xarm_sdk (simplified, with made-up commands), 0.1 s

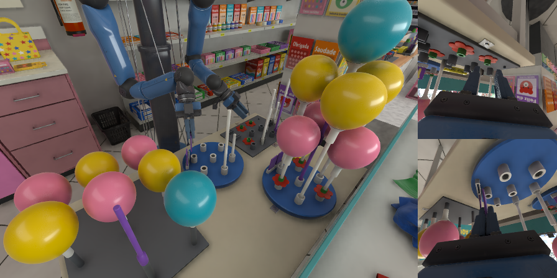R 487 8 881, 60 -12 -79, 19 98 0, 6. L 331 343 820, 51 57 -64, -75 67 0, 34. Base. Camera 1042 -146 1314, -73 30 -62, 37 93 1
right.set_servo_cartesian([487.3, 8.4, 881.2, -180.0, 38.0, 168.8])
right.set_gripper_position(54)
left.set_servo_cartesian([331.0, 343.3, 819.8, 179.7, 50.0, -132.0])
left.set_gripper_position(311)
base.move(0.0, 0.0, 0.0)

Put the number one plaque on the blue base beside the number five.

right.set_servo_cartesian([489.8, -4.6, 873.4, -179.9, 38.0, 163.2])
right.set_gripper_position(0)
left.set_servo_cartesian([331.1, 343.3, 819.8, 179.7, 50.0, -132.0])
base.move(0.2, -0.1, 0.0)
